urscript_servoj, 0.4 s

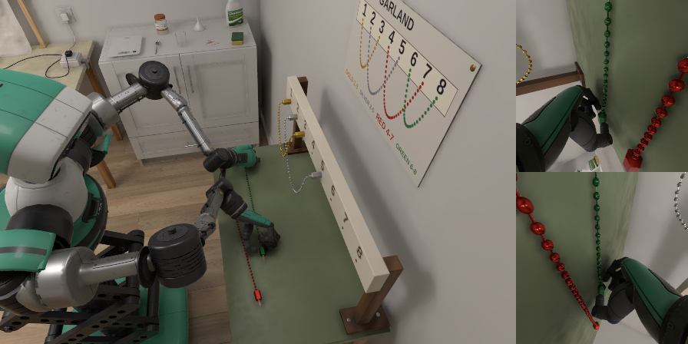R joints 111 7 -121 90 55 -96 62, 550 -91 5, -1 -79 -61, 99 9 -13, 15, tips 17 25 106, 17 69 107, 6 43 74, -10 40 66, -21 40 59. L joints 111 47 -123 110 34 -89 51, 549 308 4, -1 79 -61, -99 8 12, 16, tips 17 -25 106, 17 -69 108, 6 -44 74, -10 -40 66, -22 -39 59. Torso joints 172. Base. Camera 473 -562 869, 10 67 -73, 99 -17 -2
servoj([1.9308, 0.1164, -2.1141, 1.5663, 0.9637, -1.6814, 1.0750]) # right
rq_move(214) # right
set_thumb([0.017, 0.025, 0.106]) # right
set_index([0.017, 0.069, 0.107]) # right
set_middle([0.006, 0.043, 0.074]) # right
set_ring([-0.010, 0.040, 0.066]) # right
set_little([-0.021, 0.040, 0.059]) # right
servoj([1.9351, 0.8156, -2.1393, 1.9250, 0.5934, -1.5470, 0.8886]) # left
rq_move(213) # left
set_thumb([0.017, -0.025, 0.106]) # left
set_index([0.017, -0.069, 0.108]) # left
set_middle([0.006, -0.044, 0.074]) # left
set_ring([-0.010, -0.040, 0.066]) # left
set_little([-0.022, -0.039, 0.059]) # left
set_torso([0.172])
set_base([0.000, 0.000, 0.0000])

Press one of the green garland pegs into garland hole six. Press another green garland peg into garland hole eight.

servoj([1.9296, 0.1162, -2.1150, 1.5649, 0.9629, -1.6794, 1.0748]) # right
rq_move(220) # right
set_thumb([0.018, 0.028, 0.106]) # right
set_index([0.017, 0.067, 0.107]) # right
servoj([1.9323, 0.8148, -2.1399, 1.9236, 0.5921, -1.5444, 0.8895]) # left
rq_move(220) # left
set_thumb([0.017, -0.028, 0.106]) # left
set_index([0.017, -0.066, 0.108]) # left
set_little([-0.021, -0.039, 0.059]) # left
